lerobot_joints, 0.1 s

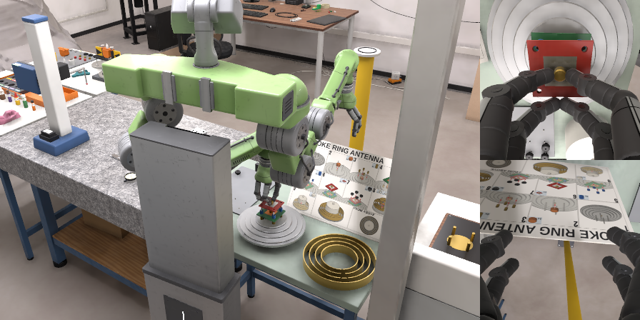R joints 2 25 84 8 111 158 20, 590 -214 344, 0 0 -100, 0 100 0, 100, tips 18 -58 146, 18 58 147, -18 58 147, -18 -58 147. L joints -45 -35 78 67 56 -143 93, 324 -43 143, 0 1 -100, -99 13 0, 10, tips 18 13 146, 18 -14 146, -18 -6 146, -18 7 146. Torso joints 833. Base. Camera -971 -641 1139, 76 41 -50, 47 -88 -2
{"right_j1.pos": 1.8, "right_j2.pos": 24.7, "right_j3.pos": 83.8, "right_j4.pos": 8.0, "right_j5.pos": 111.3, "right_j6.pos": 157.9, "right_j7.pos": 19.6, "right_grip.pos": 79, "right_thumb_x.pos": 18.4, "right_thumb_y.pos": -58.1, "right_thumb_z.pos": 146.4, "right_index_x.pos": 18.4, "right_index_y.pos": 57.9, "right_index_z.pos": 146.9, "right_middle_x.pos": -18.4, "right_middle_y.pos": 57.9, "right_middle_z.pos": 146.9, "right_ring_x.pos": -18.4, "right_ring_y.pos": -57.9, "right_ring_z.pos": 146.9, "left_j1.pos": -44.9, "left_j2.pos": -35.5, "left_j3.pos": 78.2, "left_j4.pos": 67.5, "left_j5.pos": 55.9, "left_j6.pos": -142.9, "left_j7.pos": 93.3, "left_grip.pos": 8, "left_thumb_x.pos": 18.5, "left_thumb_y.pos": 12.7, "left_thumb_z.pos": 146.0, "left_index_x.pos": 18.4, "left_index_y.pos": -13.7, "left_index_z.pos": 146.1, "left_middle_x.pos": -18.4, "left_middle_y.pos": -5.7, "left_middle_z.pos": 146.0, "left_ring_x.pos": -18.4, "left_ring_y.pos": 6.6, "left_ring_z.pos": 146.3, "t1.pos": 833.0, "forward.pos": 0.0, "left.pos": 0.0, "turn_left.pos": 0.0}

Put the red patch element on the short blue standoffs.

{"right_j1.pos": 1.8, "right_j2.pos": 24.7, "right_j3.pos": 83.8, "right_j4.pos": 7.9, "right_j5.pos": 111.3, "right_j6.pos": 157.9, "right_j7.pos": 19.6, "right_grip.pos": 80, "right_thumb_x.pos": 18.4, "right_thumb_y.pos": -58.3, "right_thumb_z.pos": 147.1, "right_index_x.pos": 18.4, "right_index_y.pos": 58.2, "right_index_z.pos": 146.9, "right_middle_x.pos": -18.4, "right_middle_y.pos": 58.2, "right_middle_z.pos": 146.9, "right_ring_x.pos": -18.4, "right_ring_y.pos": -57.5, "right_ring_z.pos": 146.9, "left_j1.pos": -44.7, "left_j2.pos": -35.1, "left_j3.pos": 75.6, "left_j4.pos": 68.9, "left_j5.pos": 54.2, "left_j6.pos": -140.3, "left_j7.pos": 90.9, "left_grip.pos": 0, "left_thumb_x.pos": 18.5, "left_thumb_y.pos": 9.2, "left_thumb_z.pos": 145.2, "left_index_x.pos": 18.4, "left_index_y.pos": -8.1, "left_index_z.pos": 144.3, "left_middle_x.pos": -18.4, "left_middle_y.pos": -0.4, "left_middle_z.pos": 144.2, "left_ring_x.pos": -18.4, "left_ring_y.pos": 0.7, "left_ring_z.pos": 144.3, "t1.pos": 833.1, "forward.pos": 0.0, "left.pos": 0.0, "turn_left.pos": 0.0}
